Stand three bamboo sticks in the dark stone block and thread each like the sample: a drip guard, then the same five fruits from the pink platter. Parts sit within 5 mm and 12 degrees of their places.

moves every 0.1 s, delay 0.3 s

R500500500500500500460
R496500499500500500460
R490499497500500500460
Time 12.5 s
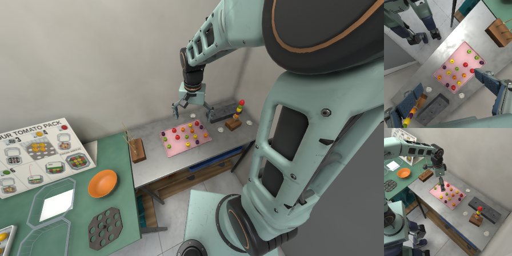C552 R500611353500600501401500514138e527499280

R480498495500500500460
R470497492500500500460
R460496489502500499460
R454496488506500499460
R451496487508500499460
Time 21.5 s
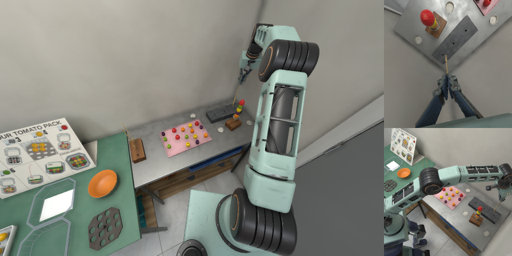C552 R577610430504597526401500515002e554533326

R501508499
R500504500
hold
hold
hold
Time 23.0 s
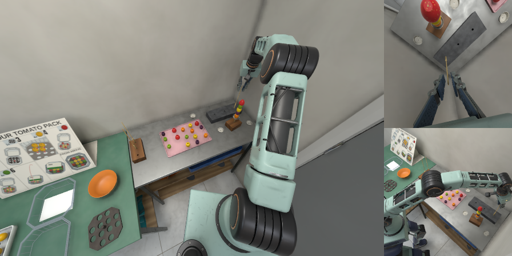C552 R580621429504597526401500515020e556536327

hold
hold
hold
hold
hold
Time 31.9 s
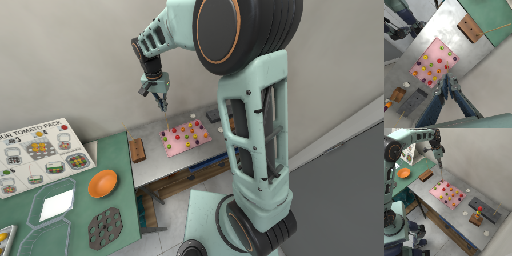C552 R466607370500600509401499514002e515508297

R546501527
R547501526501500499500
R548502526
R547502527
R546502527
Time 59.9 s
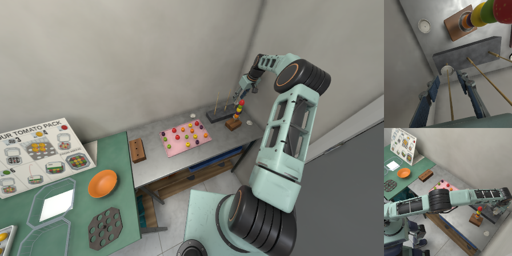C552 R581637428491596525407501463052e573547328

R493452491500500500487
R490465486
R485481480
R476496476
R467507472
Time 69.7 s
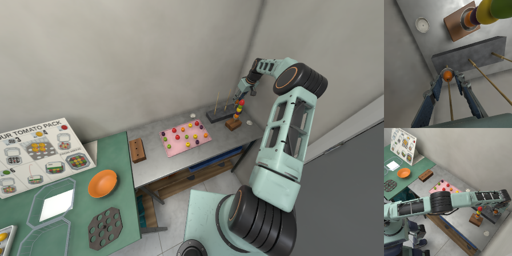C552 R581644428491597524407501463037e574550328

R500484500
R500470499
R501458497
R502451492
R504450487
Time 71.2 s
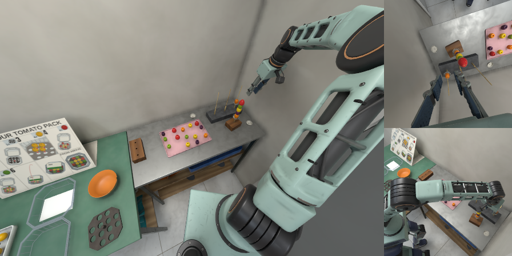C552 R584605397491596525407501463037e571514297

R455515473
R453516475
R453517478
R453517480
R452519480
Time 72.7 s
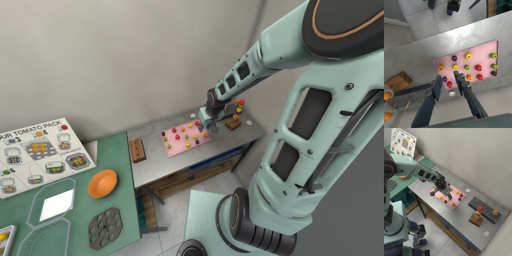C552 R515639359491596525407500463037e541502291

R498520499
R501508500
hold
R500500500
hold
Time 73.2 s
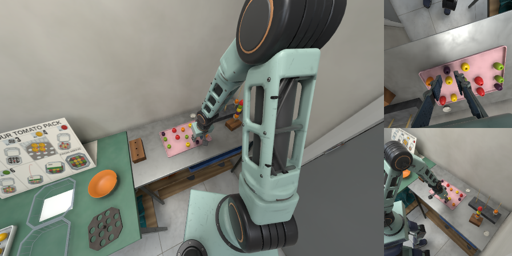C552 R508658356490596525407500463037e529510305

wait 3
R500507500
R500515500
R500520500
R500519500
R500512500
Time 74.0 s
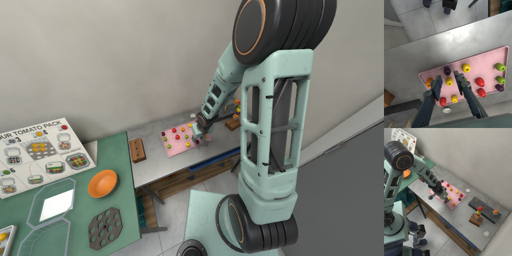C552 R508659356490596525407500463037e528511306

hold
hold
R500500500500500500482
hold
hold
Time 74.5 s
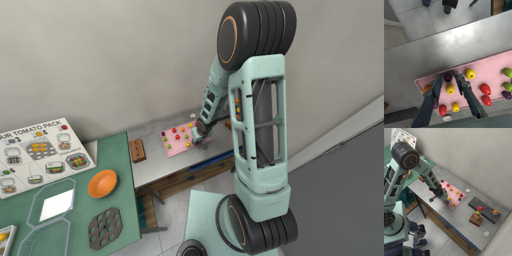C552 R508667356490596525407500463037e524516312

hold
hold
hold
hold
hold
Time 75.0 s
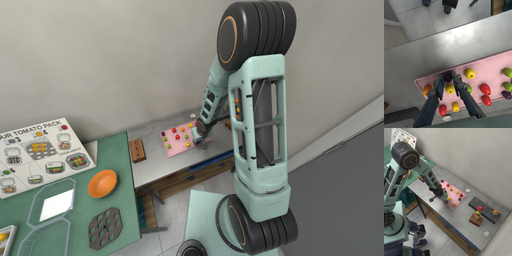C552 R508667356490596525407500463023e524516312

R500494500
R500485500
R501473500
R504464503
R511461511
R519460521
R526462527
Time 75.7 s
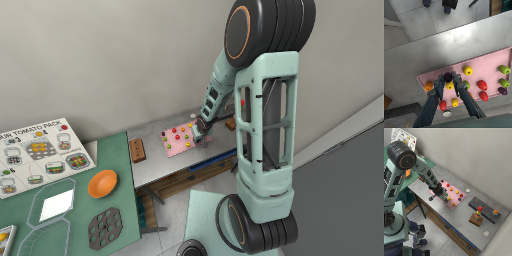C552 R508660356490596525407500463023e527512307

R529465530
R530468531
R530470532e525501496
R532471533
R533473533
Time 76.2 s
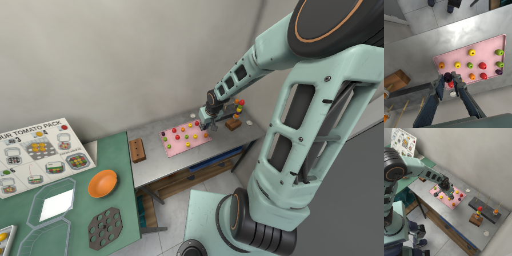C552 R519640367490596525407500463023e545505296

R532474533
R532474533
R532475533
R533475534
R534475535
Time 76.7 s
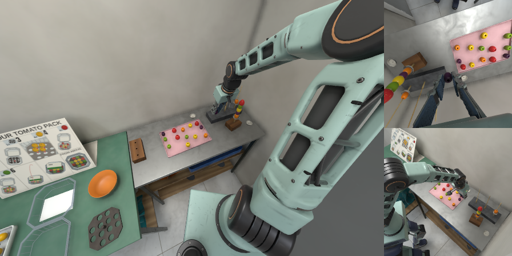C552 R537624384490596524407500463023e557507295

R534475535
R534476535
R534478535
R535480536
R535482536
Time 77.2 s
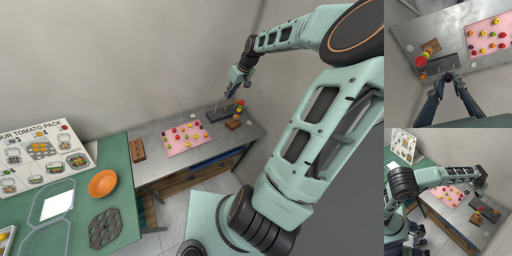C552 R555610402490597524407500463023e564514302

R533484535
R530488531501500499500
R522494523
R514498515
R506499508
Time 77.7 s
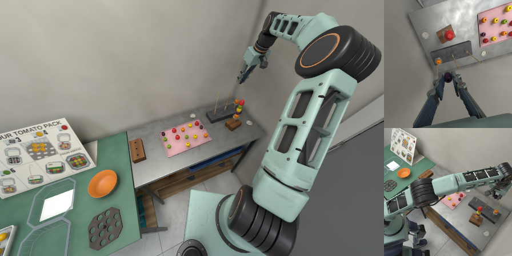C552 R574599421490597524407499463023e569529317

hold
hold
hold
hold
hold
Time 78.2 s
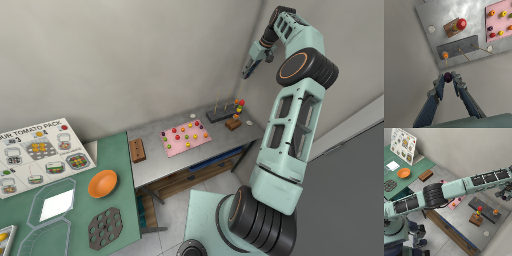C552 R581597428491596525407500463023e569539325

hold
R500506500
R500513500
R500521500
R500526500
R501525500
R501520500
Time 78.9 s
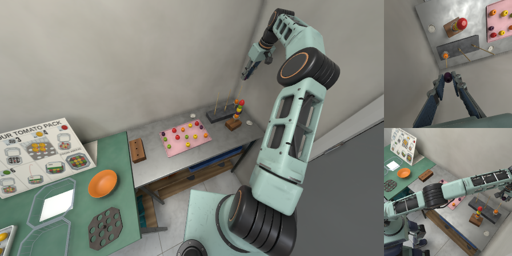C552 R580600428491596525407500463023e570539325

R500521500
R500525500
R500535500
R500542500
R500544500e509514503
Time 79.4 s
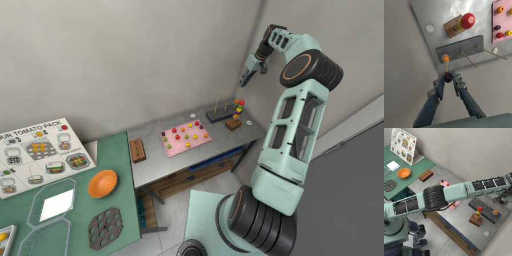C552 R581612428491596525407500463023e572540324

R500540500
R500528500
R500517500500500500512
R500507499
R500502500
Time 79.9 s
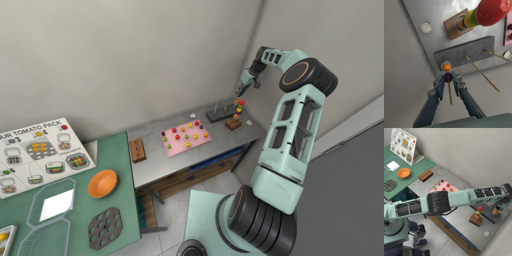C552 R581633428491596525407500463023e575546326

hold
R500500500
hold
hold
R500493500
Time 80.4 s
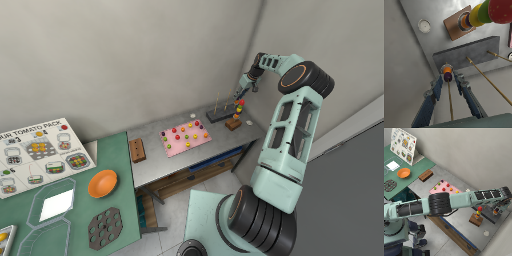C552 R581638428491596525407500463035e576548327

R500484500
R501469497
R502458492500500500506
R506454482
R509457471
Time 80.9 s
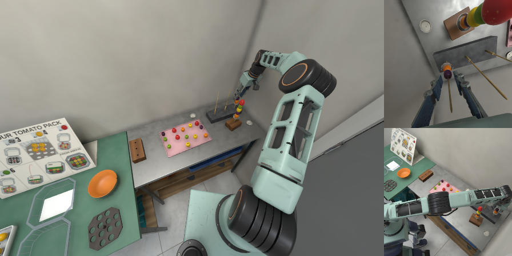C552 R581633428491597525407500463035e575546326

R512463461
R513469454
R512476450
R506483450
R493493450
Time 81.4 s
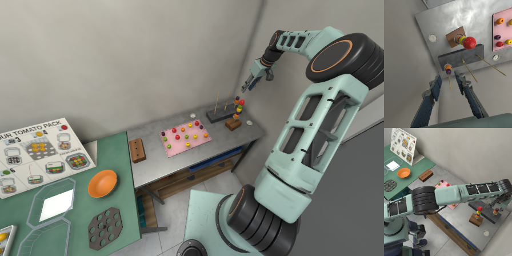C552 R585611413491596525407501463041e576529313

R478501453
R465509461e483478472
R457515468
R454519476
R451522481
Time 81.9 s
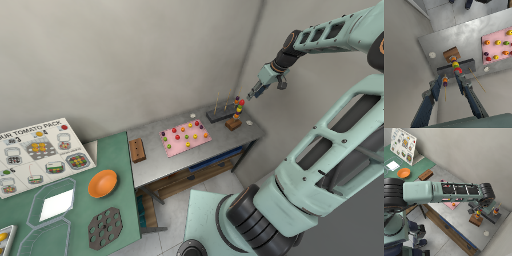C552 R581606388491596526407501463041e572510290

R451522485
R450524486
R450524488
R451524490
R452526490
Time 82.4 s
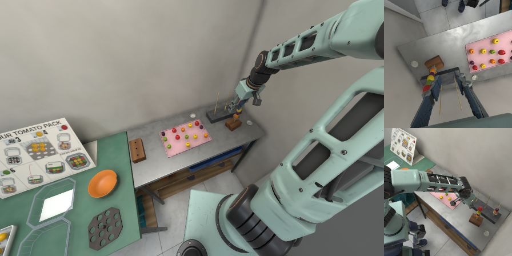C552 R555617377491596525407501463041e562504284

R451527490
R453528491
R454530491
R456533491
R460536491
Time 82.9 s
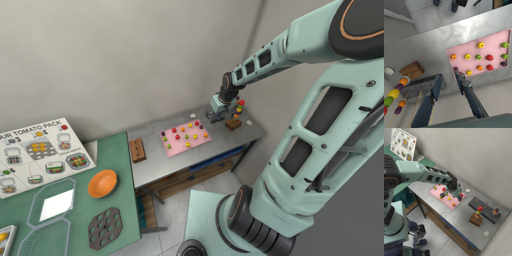C552 R529631371491596525407501463041e553504290

R466540493
R475539495
R487531497
R496520499
R500510500
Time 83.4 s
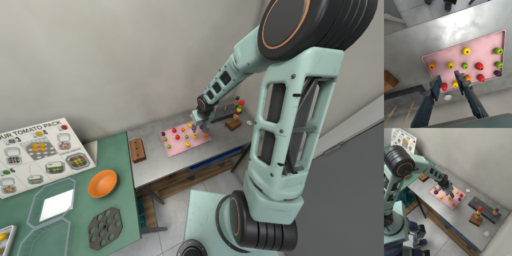C552 R507651367491597524407500463041e538510304

hold
hold
hold
hold
hold
hold
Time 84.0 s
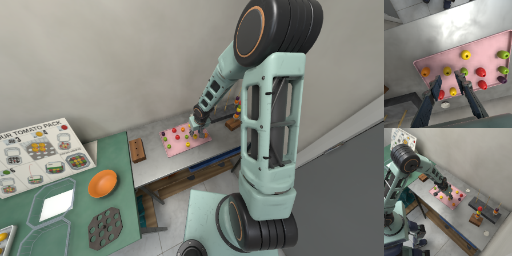C552 R505658367491596525407500463041e531515311

R500507500
R500515500
R500520500
R500519500
R500512500
R500504500
hold
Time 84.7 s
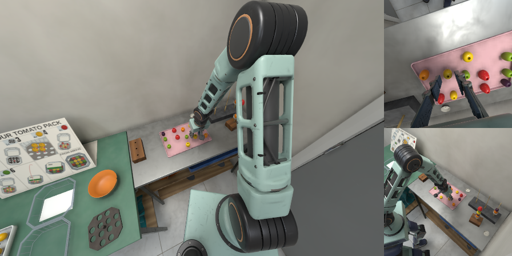C552 R505664367491597524407500463041e528518314

R500500500500500500482
hold
R500500500
hold
hold
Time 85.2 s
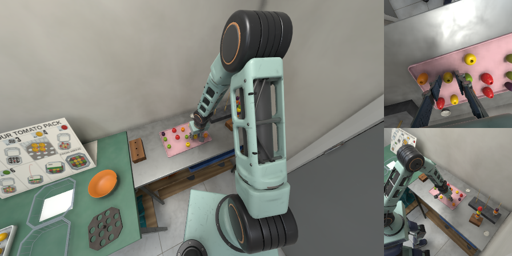C552 R505667367490596525407500463040e526520316

hold
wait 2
R500493500
R500484500
R502471501
R505462504
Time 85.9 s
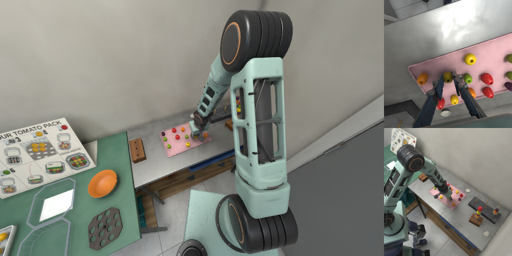C552 R505667367490596525407500463027e526520316

R514456512
R524458520
R530461526
R533464528
R536465530
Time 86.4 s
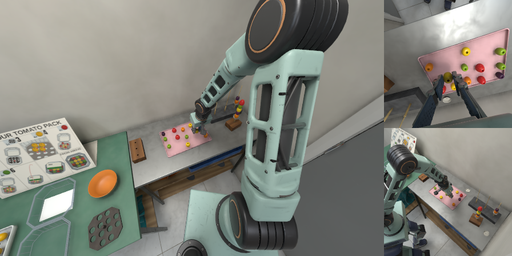C552 R508650369491596525407501463027e537511306

R536468530
R537470530
R538470531e522505501
R538470532
R538472532
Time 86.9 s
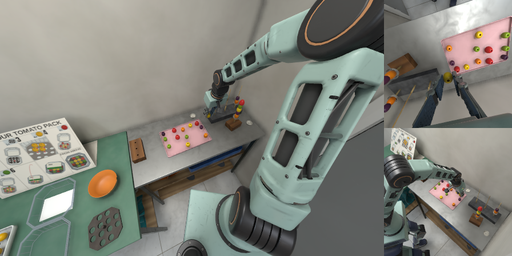C552 R526631384490597524407500463027e552509300

R537473532
R538473532
R539473532
R539475533
R539477533
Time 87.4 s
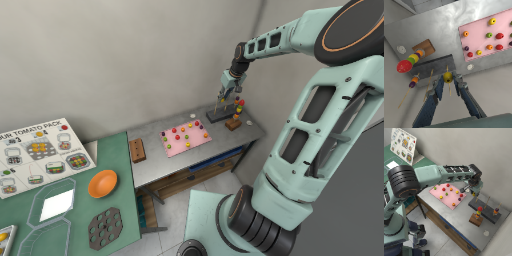C552 R547615400490597524407500463027e563514303

R540478533
R539482533
R535486531
R527492523
R517497515
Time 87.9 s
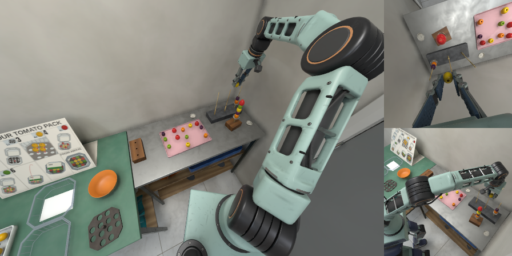C552 R568601417490597524407500463027e569525313

R507499507
hold
hold
hold
R500500501
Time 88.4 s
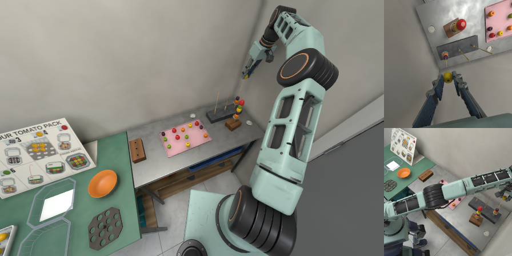C552 R581597427490597524407500463027e570540325

hold
hold
hold
R500507500
R500514500
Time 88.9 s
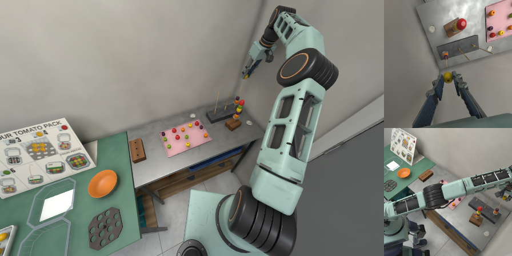C552 R581597428491596525407500463027e570540325

R500523500
R500528500
R500526500
R500521500
R500524499
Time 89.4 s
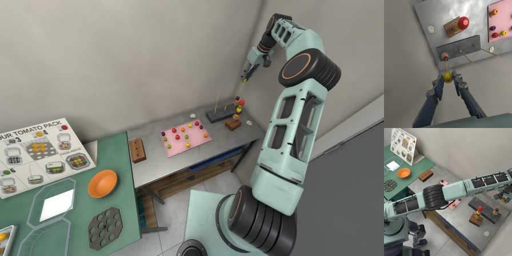C552 R580604428491597524407500463027e571540324

R501530499
R501537500
R500540500e509512502
R500532500
R500520500501500500512
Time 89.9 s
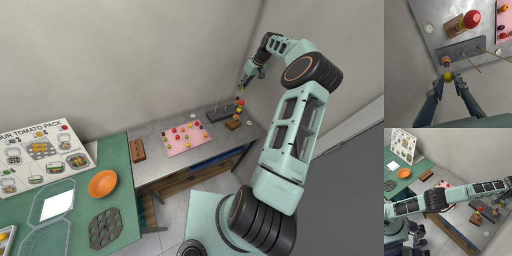C552 R581619428491597524407500463027e573541324

R499508500
R500502500500500500500
hold
R500500500
hold
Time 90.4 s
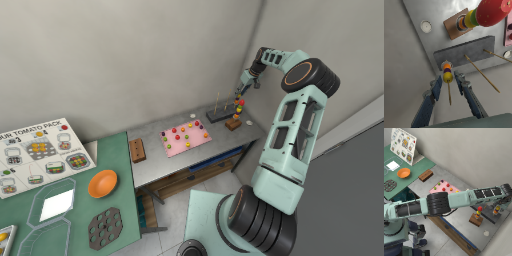C552 R581632428491596525407501463039e576545325

hold
hold
R500493500
R500483500
R500469499
R499457497500500500497
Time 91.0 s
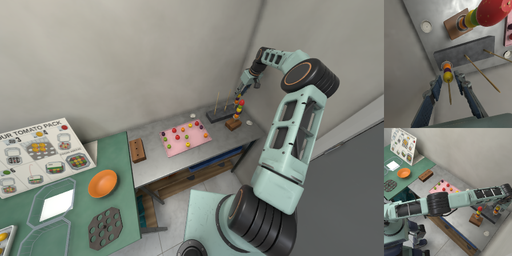C552 R581631428491596525407500463039e576546325

R499451490
R500451481
R500461469
R498473459
R487489454
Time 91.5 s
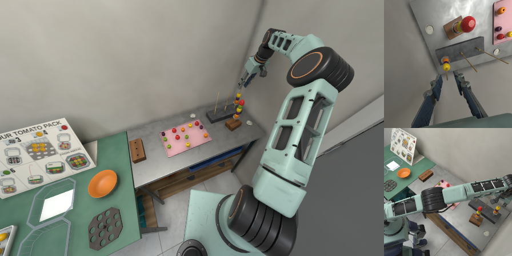C552 R580611425491596525407501463036e574538321

R476501456
R465511461
R459515466
R456517471
R454518474e485488488
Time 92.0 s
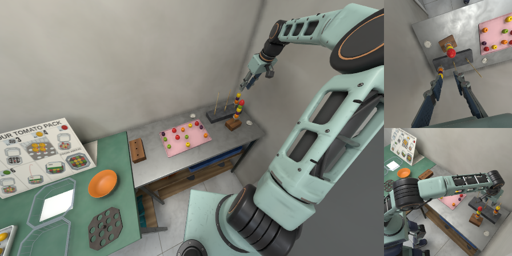C552 R573603403491596526407501463036e572517302

R453520476
R453520478
R451520479
R451521479
R453521481
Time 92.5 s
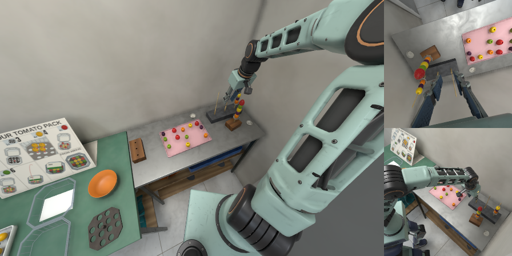C552 R549613389491596525407501463036e563507292

R453522481
R452523481
R453525481
R454528482
R456530483
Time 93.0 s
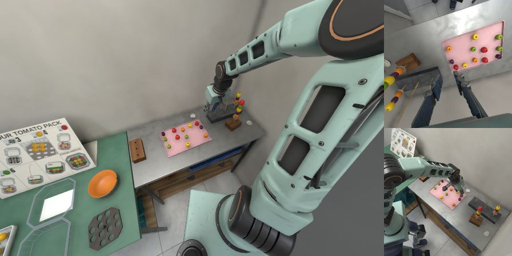C552 R523624378491596525407501463036e552505293

R459533484
R462537484
R470540488
R480540492
R490532495
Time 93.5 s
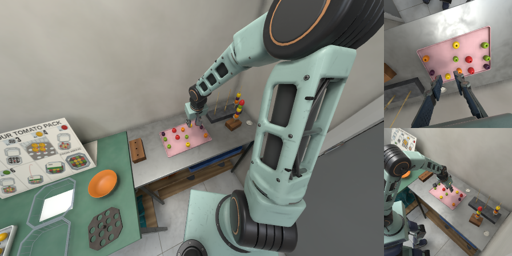C552 R499641369491596525407500463036e538507301

R496521498
R500509500
hold
hold
hold
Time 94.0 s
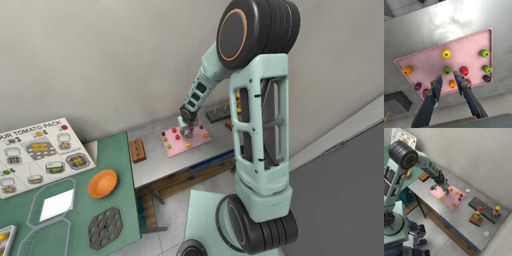C552 R491657366491596525407500463036e524515310

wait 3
R500504500
R500509500
R500516500
R500520500
R500517500
R501511500
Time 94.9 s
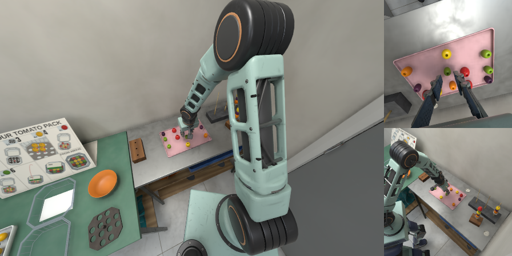C552 R491659366490596525407500463036e522516311

R500505500
R500502500
hold
R500500500500500500483
hold
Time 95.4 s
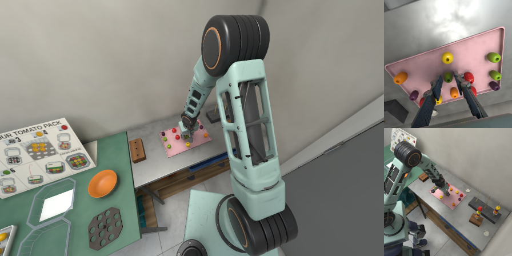C552 R491667366490596525407500463036e517521315

hold
hold
hold
hold
hold
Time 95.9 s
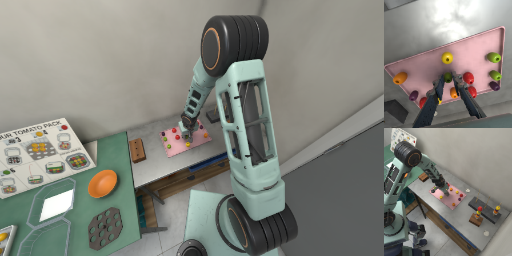C552 R491667366490596525407500463024e517521315

hold
R500493500
R500484500
R502472500
R505463503
R515459511
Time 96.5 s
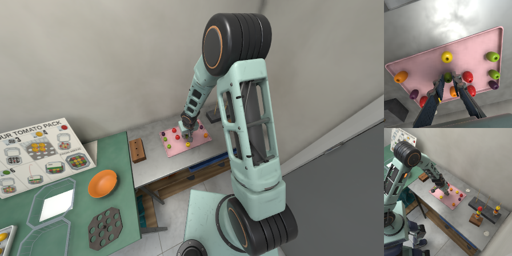C552 R491665366490596525407500463023e518520314

R525460519
R533463524
R536466526
R538469527e536498493
R538471527
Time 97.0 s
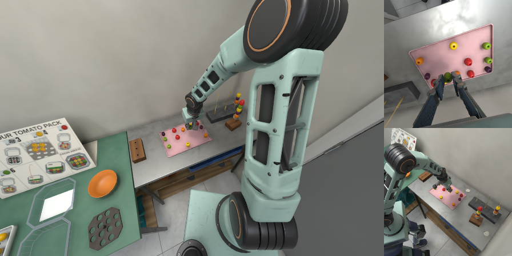C552 R499645372491596525407501463023e533511306

R539472528
R540472529
R540473529
R541474529
R540475528
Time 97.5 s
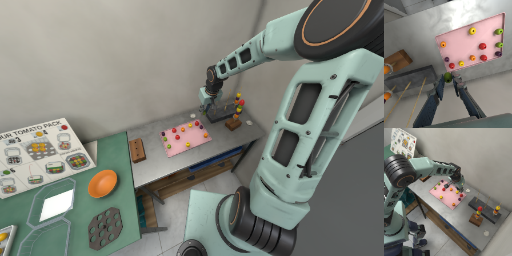C552 R520628386490596525407500463023e551510302

R541475529
R540476529
R541476530
R542477530
R542478530
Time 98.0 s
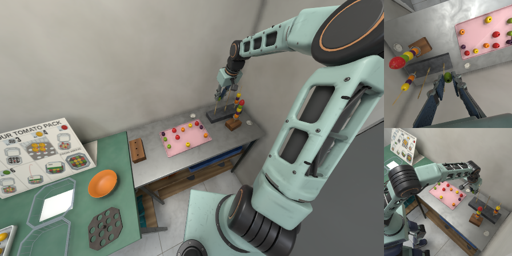C552 R542613401490596524407500463023e561513303

R543480530
R543482530
R542485530
R537489527
R528494520
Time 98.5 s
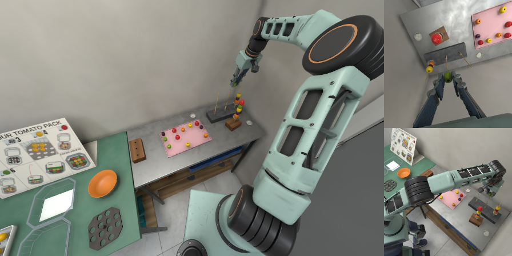C552 R565601417490596524407500463023e569523311

R517498513
R508499506
hold
hold
hold
